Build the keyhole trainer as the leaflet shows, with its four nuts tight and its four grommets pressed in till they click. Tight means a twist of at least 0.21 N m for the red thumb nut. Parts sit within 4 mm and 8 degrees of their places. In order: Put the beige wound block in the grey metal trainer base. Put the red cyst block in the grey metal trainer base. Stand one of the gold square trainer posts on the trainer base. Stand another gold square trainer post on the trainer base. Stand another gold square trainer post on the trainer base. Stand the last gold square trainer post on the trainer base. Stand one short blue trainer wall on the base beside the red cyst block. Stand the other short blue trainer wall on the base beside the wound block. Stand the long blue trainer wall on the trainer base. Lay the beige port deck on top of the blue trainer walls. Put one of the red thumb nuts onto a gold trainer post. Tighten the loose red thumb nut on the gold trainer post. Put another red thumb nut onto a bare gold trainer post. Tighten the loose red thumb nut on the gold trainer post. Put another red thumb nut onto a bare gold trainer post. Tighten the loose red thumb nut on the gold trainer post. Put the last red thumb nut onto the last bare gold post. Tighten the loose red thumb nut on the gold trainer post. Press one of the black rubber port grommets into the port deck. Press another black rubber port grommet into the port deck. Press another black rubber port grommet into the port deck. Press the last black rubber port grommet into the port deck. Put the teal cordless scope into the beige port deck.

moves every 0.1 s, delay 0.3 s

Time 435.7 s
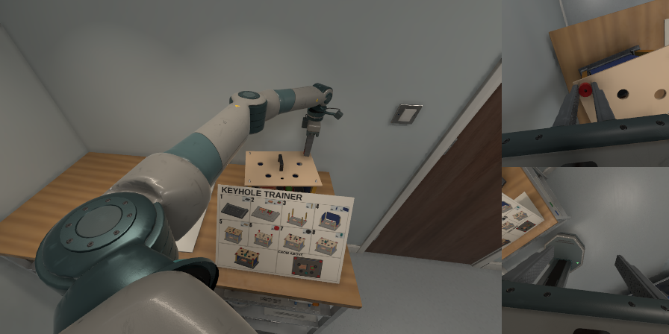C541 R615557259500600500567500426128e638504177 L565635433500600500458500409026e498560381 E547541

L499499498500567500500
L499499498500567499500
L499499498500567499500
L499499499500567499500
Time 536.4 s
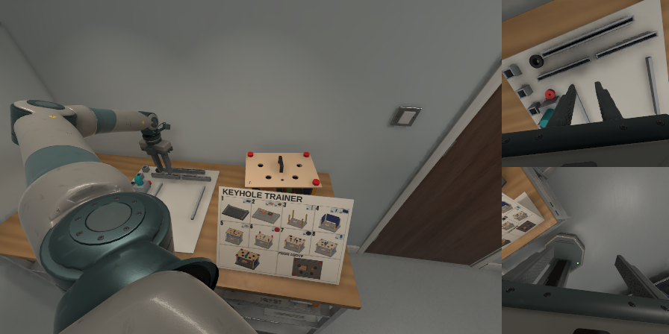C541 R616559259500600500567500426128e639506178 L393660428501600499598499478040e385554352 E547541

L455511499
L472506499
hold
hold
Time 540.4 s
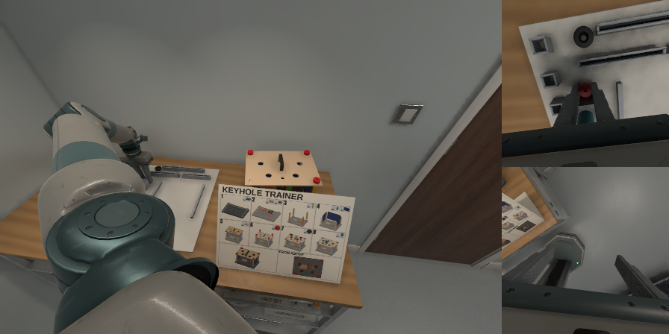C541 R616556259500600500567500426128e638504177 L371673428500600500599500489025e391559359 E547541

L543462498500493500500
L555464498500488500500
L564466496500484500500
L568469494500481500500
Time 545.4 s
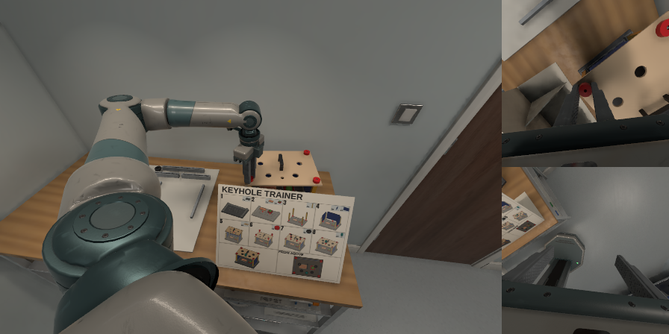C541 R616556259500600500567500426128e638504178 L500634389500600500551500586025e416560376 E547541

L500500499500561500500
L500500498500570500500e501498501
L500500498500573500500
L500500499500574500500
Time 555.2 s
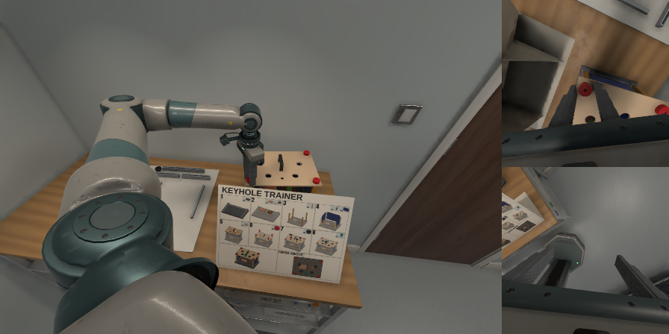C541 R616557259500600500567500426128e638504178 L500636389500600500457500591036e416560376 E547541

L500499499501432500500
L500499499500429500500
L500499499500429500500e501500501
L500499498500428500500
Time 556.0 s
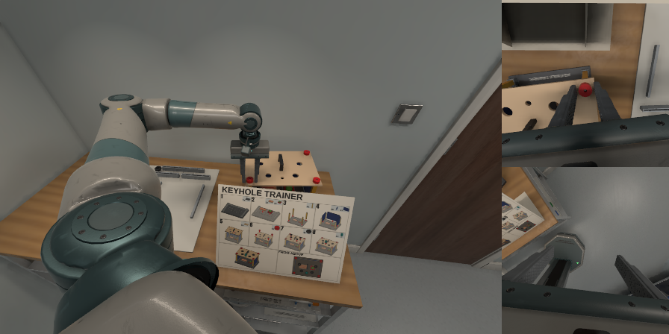C541 R616557259500600500567500426128e638504178 L500635389500600500402500479036e416560376 E547541

L499499499501428500500
L500498499501428500500
L500499498501428500500
L500499499500429500500
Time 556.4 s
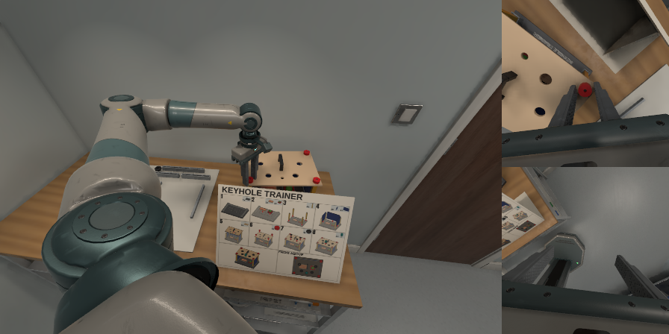C541 R616557259500600500567500426128e638504178 L500635389500600500447500415036e416560376 E547541

L500499499500429500500
L500499499500428500500
L500499499501428500500e501499501
L499499498501428500500
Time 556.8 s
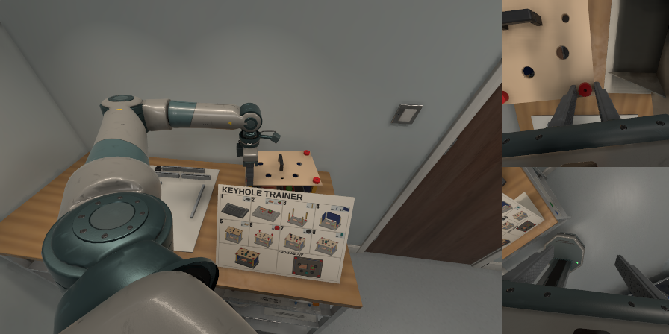C541 R616557259500600500567500426128e638504178 L500635389500600500523500403036e416560376 E547541

L499498498501428500500
L500498499501428500500
L500499499500428500500
L500499499500428500500
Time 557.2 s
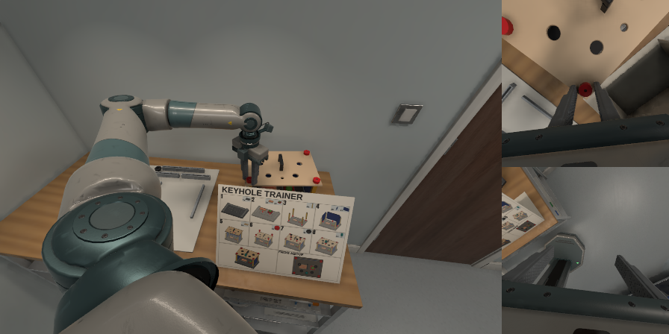C541 R616557259500600500567500426128e638504178 L500635389500600500585500448036e416560376 E547541

L500499499500428500500e501499501
L500499498500428500500
L500499498500432500500
L500499498500450500500
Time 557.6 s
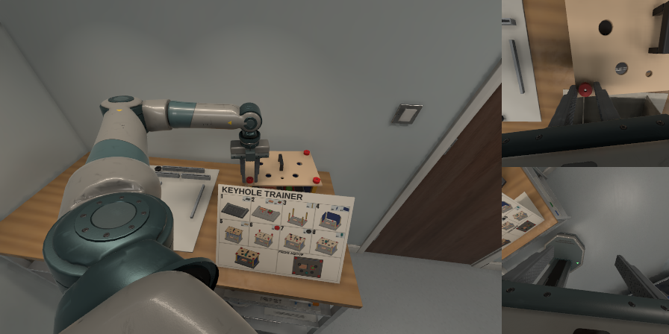C541 R616557259500600500567500426128e638504178 L500635389500600500597500525036e416561376 E547541

hold
hold
L499499499500496500464
hold
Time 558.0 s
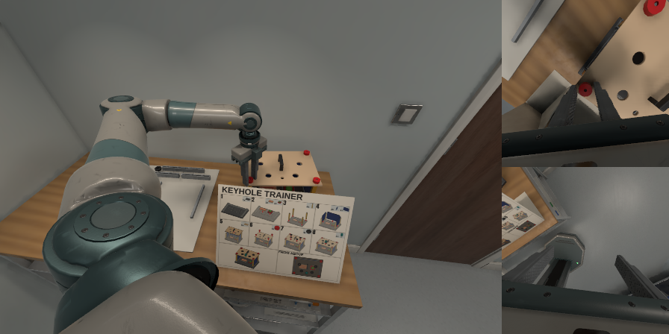C541 R616557259500600500567500426128e638504178 L500635389500600500566500576036e416561376 E547541

hold
hold
hold
hold
hold
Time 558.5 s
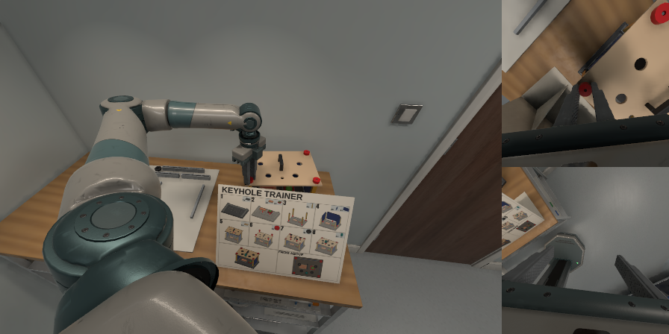C541 R616557259500600500567500426128e638504178 L500635389500600500563500578025e416561376 E547541

L499499499501522500500
L499499499501544500500
L499499499500562500500
L500499499500568500500
L500499499501571500500e504498502
L500499499501572500500
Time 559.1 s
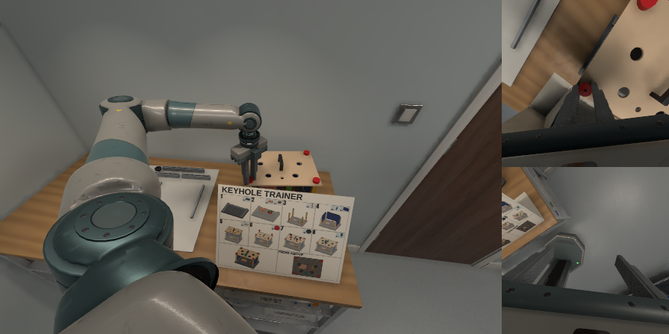C541 R616557259500600500567500426128e638504178 L500635389500600500586500550025e416561376 E547541

L500499499500572500500
L500499499500572500500
L500499499500572500500
L500498499501572500500
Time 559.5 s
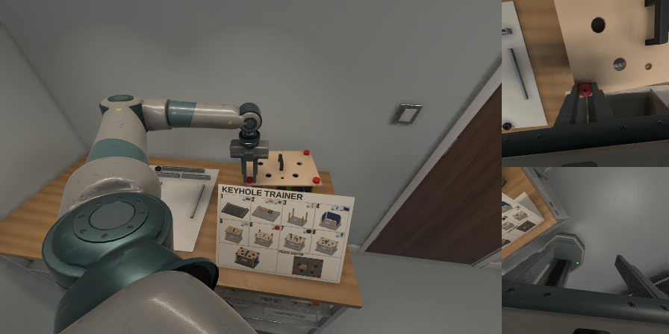C541 R616556259500600500567500426128e638504178 L500635389500600500597500474025e416560376 E547541

L500498499500572500500
L500498499500572500500e501499501
L500498499500572500500
L500498499500572500500
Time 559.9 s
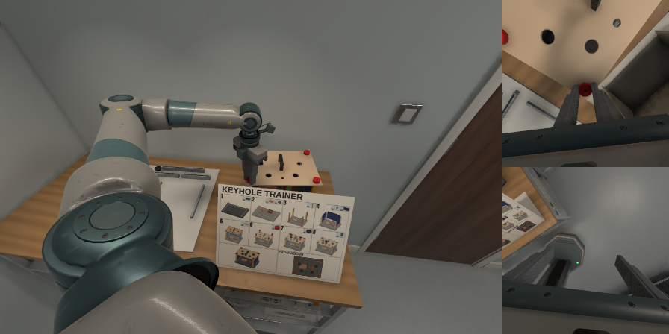C541 R616556259500600500567500426128e638504178 L500635389500600500549500413025e416560376 E547541

L500498499500572500500
L500498499500572500500e501499501
L500498498500572500500
L500498498500572500500
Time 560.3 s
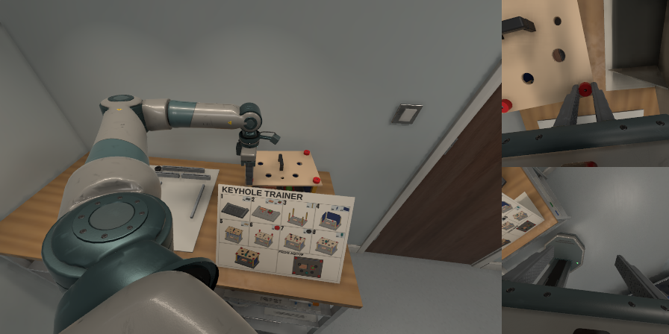C541 R616556259500600500567500426128e638504178 L500635389500600500472500404025e416560376 E547541

L500498498500572500500
L500498498500572500500
L500498498500572500500e501498501
L500498498500572500500
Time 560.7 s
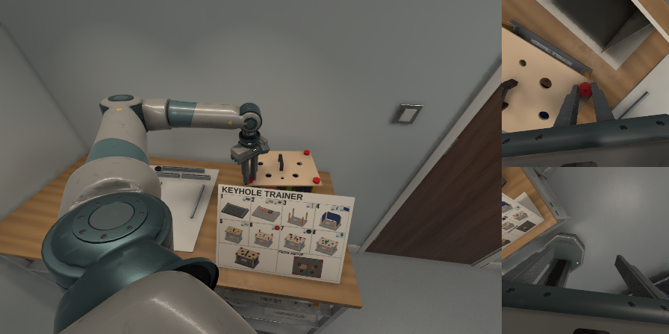C541 R616556259500600500567500426128e638504178 L500635389500600500412500452025e416560376 E547541

L500498498500572500500
L500498498500572500500
L500498498500572500500
L500498498500568500500
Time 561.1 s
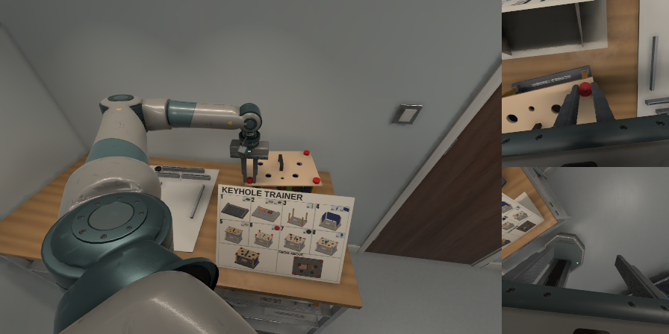C541 R616557259500600500567500426128e638504178 L500636389500600500404500529025e416560376 E547541

L499498498500550500500
L499498498500529500511
hold
hold
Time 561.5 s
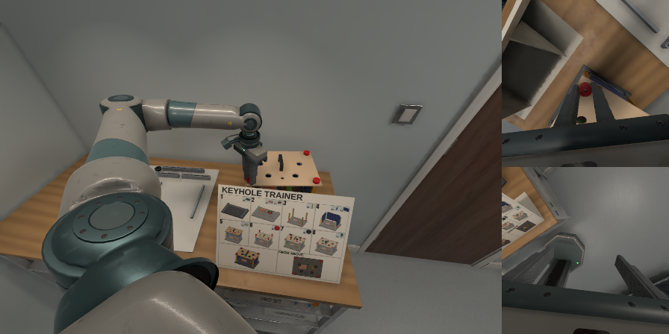C541 R616557259500600500567500426128e638504178 L500636389500600500449500586025e416560376 E547541

hold
L500499499500496500500
L500499499500478500500e503496502
L500499499500456500500
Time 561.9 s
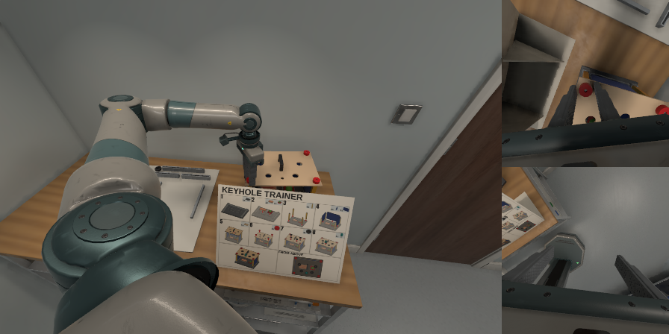C541 R616557259500600500567500426128e638504178 L500636389500600500458500591036e416560376 E547541

L500499499500440500500
L500499499500432500500
L500498499500430500500
L500499499500429500500
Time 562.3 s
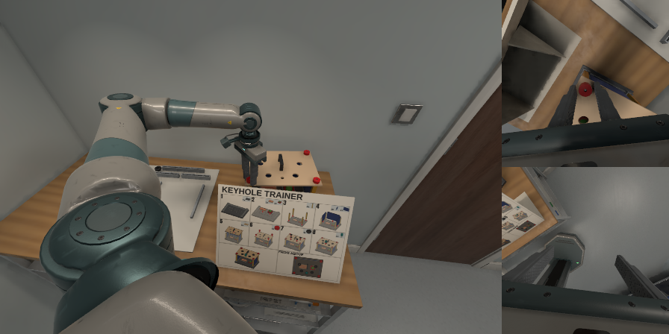C541 R616556259500600500567500426128e638504178 L500635389500600500428500570036e416559376 E547541

L500499498500428500500
L499499498500428500500
L500498499500428500500
L500499499500428500500e501499501
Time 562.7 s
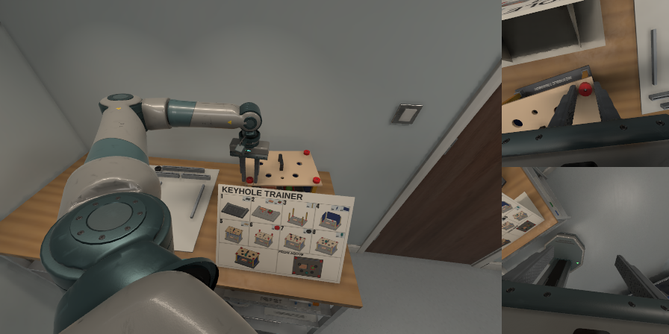C541 R616556259500600500567500426128e638504178 L500635389500600500400500499036e416560376 E547541

L500499499500428500500
L500499499500428500500
L500498499501428500500
L500499498500428500500
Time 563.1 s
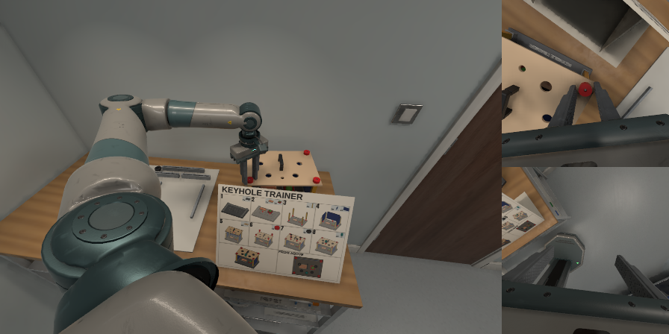C541 R616556259500600500567500426128e638504178 L500635389500600500431500428036e416560376 E547541

L500499498500428500500
L499499498500428500500e502499501
L499499499500428500500
L500498499501428500500
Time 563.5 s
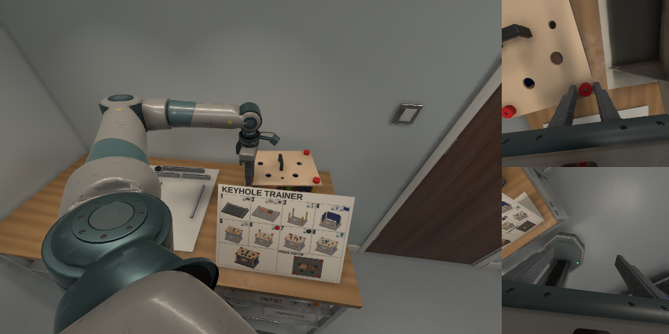C541 R616556259500600500567500426128e638504178 L500635389500600500503500400036e416560376 E547541

L500499499500428500500
L500499498500429500500
L500499499500429500500
L500499499500428500500
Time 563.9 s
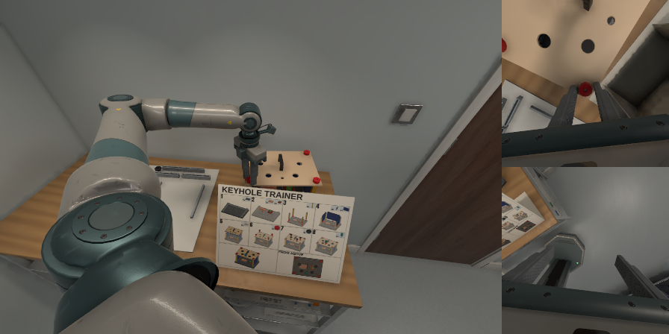C541 R616556259500600500567500426128e638504178 L500635389500600500574500432036e416560376 E547541

L499499499500428500500e502499501
L499499498500428500500
L499498498500428500500
L500499498500432501500
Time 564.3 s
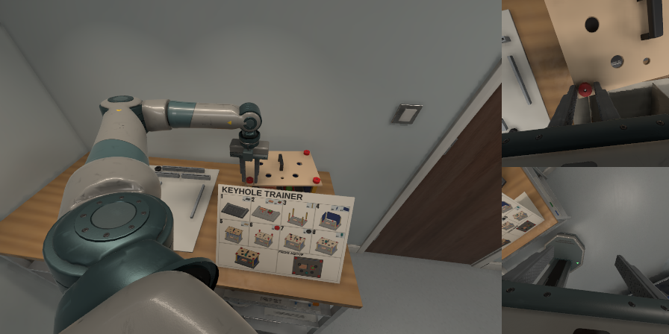C541 R616557259500600500567500426128e638504178 L500635389500600500600500505036e416561376 E547541

L500499499500450501500
hold
L500499499500488500500
L500499499500496500464
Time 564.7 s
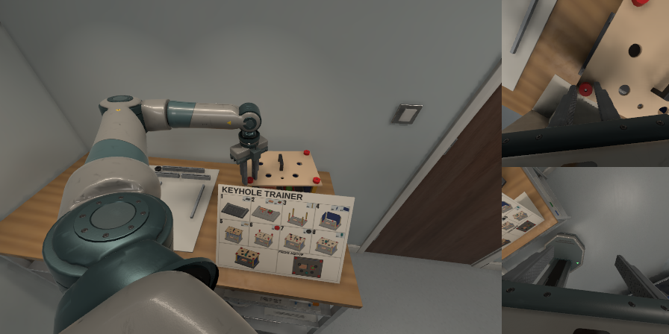C541 R616556259500600500567500426128e638504178 L500635389500600500571500571036e416561376 E547541

hold
hold
hold
hold
